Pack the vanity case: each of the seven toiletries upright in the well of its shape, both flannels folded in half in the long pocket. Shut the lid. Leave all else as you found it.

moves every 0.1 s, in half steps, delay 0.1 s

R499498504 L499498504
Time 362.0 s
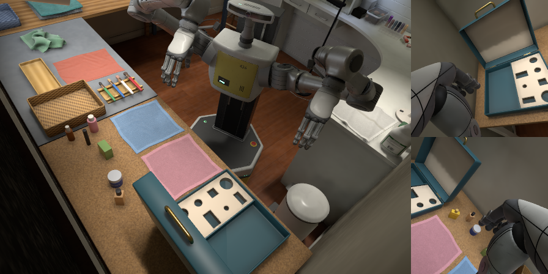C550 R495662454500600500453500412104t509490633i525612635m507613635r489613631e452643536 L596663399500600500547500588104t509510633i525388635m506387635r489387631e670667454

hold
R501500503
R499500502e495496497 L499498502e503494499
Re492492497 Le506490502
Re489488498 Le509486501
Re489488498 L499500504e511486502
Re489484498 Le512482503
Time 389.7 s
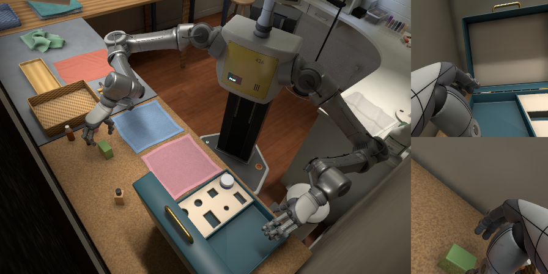C550 R422727430500600500426500432060t512513634i526588635m507589635r489543571e423691534 L578718349440580502548534581104t509510633i525388635m506387635r489387631e689710421

hold
hold
hold
R504500501
hold
hold
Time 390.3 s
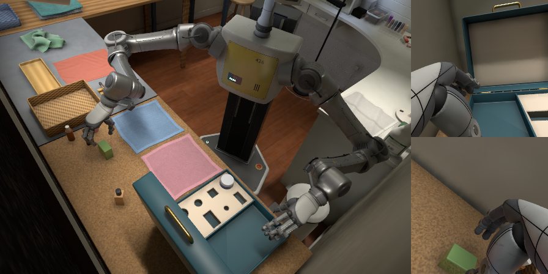C550 R422727430500600500426500432060t512513634i526588635m507589635r489543571e423691534 L578718349440580502548534581104t509510633i525388635m506387635r489387631e689710421

hold
R501526503t501503500i500496500m500496500
R502554501501502498500t501505500i500495500m500495500e506524502
R502566501i500495500m500495500
R501556503t500501500i500499500m500499500
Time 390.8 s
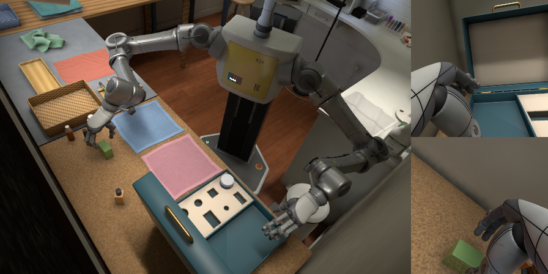C550 R423734429500600500426501433052t513516634i526584635m507585635r489543571e424693534 L578718349440580502548534581104t509510633i525388635m506387635r489387631e689710421

R502536504t500506499i499497500m500497499r500500499
Rt500502500i500499500m500499500r500500501
Rt500504500i500497500m500497500r500501500
Rt500499500i500501500m500500501r500500501
Ri500501500
Rm500501500
R499498502
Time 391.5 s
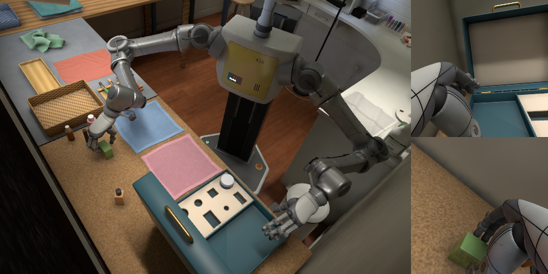C550 R423741430500600500426501433047t513520634i526582635m507582636r489543571e425697535 L578718349440580502548534581104t509510633i525388635m506387635r489387631e689710421

hold
R499498502
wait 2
Rt500501500i500499500m500498500
Rt501504500i500495500m500495500
Rm500495500
Rt501504500i500495500m500495500
Rt501504500i500495500m500495500
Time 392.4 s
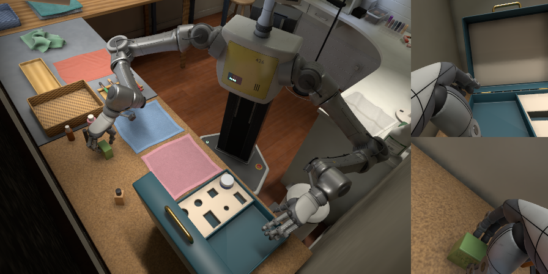C550 R422741430500600500426501433042t514521634i526580635m507579635r489543572e425697535 L578718349440580502548534581104t509510633i525388635m506387635r489387631e689710421

Rm500495500
Rt500503500i500495500m500499500
Rt500503500i500495500m500501500
Rt499500500i499500500m500498499
Rt500505499i499498499m500495499r500500499
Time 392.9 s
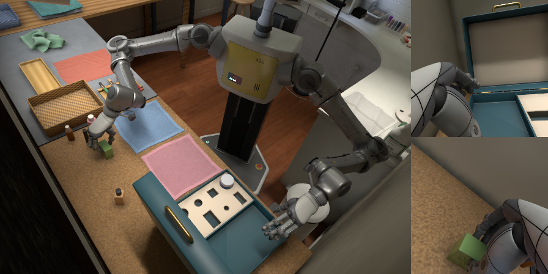C550 R422741430500600500426500433032t514526634i526573636m507575636r489543572e425697535 L578718349440580502548534581104t509510633i525388635m506387635r489387631e689710421

Rt501511498i499495498m500493498r500500497
Rt501514497i500493498m500493498
Rt501513497i500494499r500500497
Rt501514497i499493499m500493498r500500497
Rt501514497r500500497
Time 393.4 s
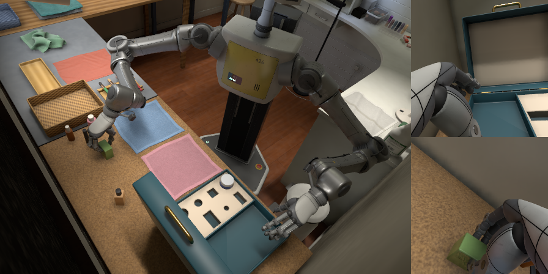C550 R422741430500600501426501433030t515527634i526573635m507573635r489543568e425697535 L578718349440580502548534581104t509510633i525388635m506387635r489387631e689710421

Rt501513497r500500497
Rt501513497r500501497
R502492501t501513497r500501497
R503468499t501514497r500501497
R509440497t501514497
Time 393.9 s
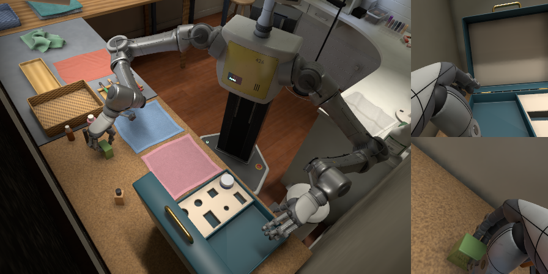C550 R422740430500600501426501433030t515527634i525572635m507573635r489544563e425697535 L578718349440580502548534581104t509510633i525388635m506387635r489387631e689710421

R534426481t501514497r500501498
R562426464t501514497
R582446448t501513497r500502499
R593468442500500500500t501513497
R597484439t500514497e522518393
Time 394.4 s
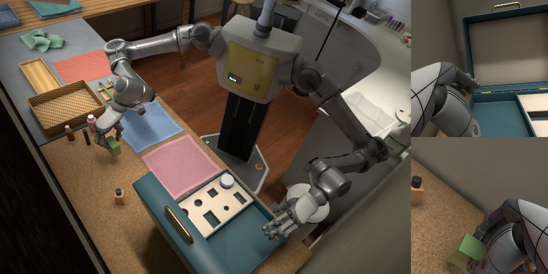C550 R435725421500600500426500433030t515527634i525572636m507573635r489546560e424694523 L578718348440580502548534581104t509510633i525388635m506387635r489387631e688710421

R599490440t500514497e529518394
R597492439500502500500t500514497e536520394
R599494440t500513497e540512395
R599494440t500513497m499493498e534478398
R597494439t500514497e528448403
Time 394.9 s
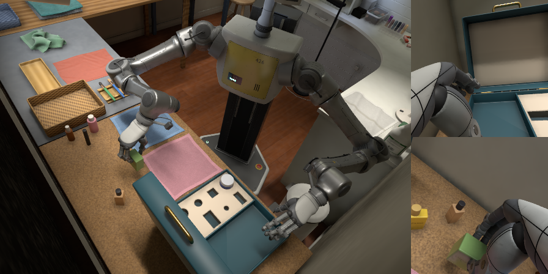C550 R460723405500600500425500434030t515527634i525572636m507573635r489547560e432699497 L578718348440580502548534581104t509510633i525388635m506387635r489387631e689710421

R596492441t500514497e531436405
R596492441498502499500t500514496i500493498e540440406
R595492443t500514496e550450409
R596494441t500513497e559450410
R596492441t500513497i499494498e566454414
